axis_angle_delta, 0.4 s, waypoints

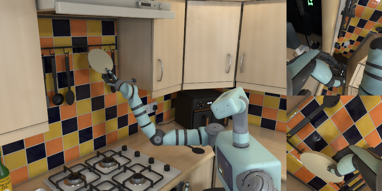R 659 -431 1481, 45 -28 85, 66 -53 -53, 5, tips 13 31 104, 18 48 104, 4 50 105. L 253 -122 951, -32 -58 74, -29 81 51, 44, tips 12 -11 104, 18 -67 105, 3 -67 105. Camera 505 944 1707, -4 -96 -26, -100 4 0

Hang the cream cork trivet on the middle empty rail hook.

right position: 2.0 -2.1 -2.9; rotation: -0.72 -0.70 0.00 3.1; gripper: 0.0; thumb: 0.2 1.6 -0.6; index: -0.1 -1.2 -0.5; middle: 0.0 -0.4 -0.2
left position: 0.0 0.0 0.0; gripper: 4.4; thumb: 0.0 0.0 0.0; index: 0.0 0.1 0.0; middle: 0.0 0.0 0.0
